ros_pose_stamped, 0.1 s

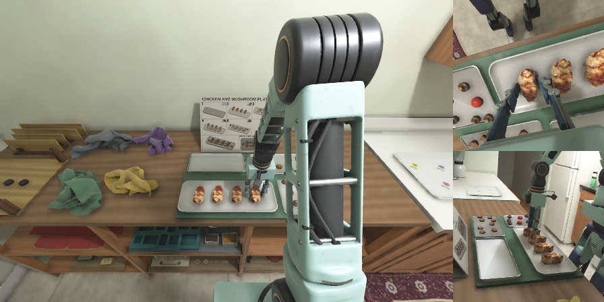R 432 15 933, 0 0 -100, 0 100 0, 50. Base. Camera 3 135 1569, 73 0 -68, 1 -100 0
pose: {position: {x: 0.4322, y: 0.0152, z: 0.9326}, orientation: {x: 0.002, y: -1.000, z: 0.001, w: 0.001}}
gripper: {position: 0.0504}
base: {forward: 0.0000, left: 0.0000, turn_left: 0.000}

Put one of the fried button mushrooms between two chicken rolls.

pose: {position: {x: 0.4323, y: 0.0152, z: 0.9328}, orientation: {x: 0.002, y: -1.000, z: 0.001, w: -0.001}}
gripper: {position: 0.0530}
base: {forward: -0.0002, left: 0.0000, turn_left: 0.000}
